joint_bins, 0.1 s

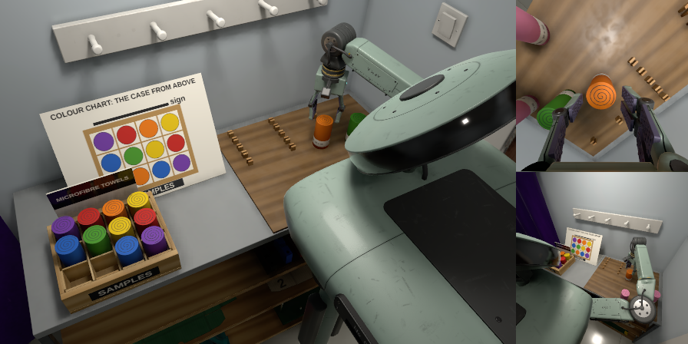R joints 81 106 -74 98 -71 103 -112, 651 -237 919, 0 0 -100, 73 69 0, 64. Torso joints 544. Base. Camera -128 406 1709, 60 -32 -73, -45 -89 2

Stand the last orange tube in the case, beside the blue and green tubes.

128 126 126 130 126 126 129 135 128 128 128 128
